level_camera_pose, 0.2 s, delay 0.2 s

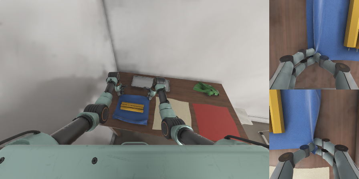R 130 729 416, -19 98 1, 16 2 99, 0, tips 0 -6 144, 12 7 145, -12 5 145. L -127 730 457, 12 99 -5, -16 -3 -99, 0, tips 0 7 144, 12 -7 145, -12 -5 145. Base. Head 0 55. Camera 1558, 0 82 57, 100 0 0
R533682354481598501516502599000t500500500i500500500m500500500 L468683364512599495484497401000t500500500i500500500m500500500 B500500500 E500500

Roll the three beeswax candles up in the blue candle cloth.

R533682355482598501516502599000t500502499i500498499m500497499 L468683365512599497484499401000t500497499i500501500m500504499
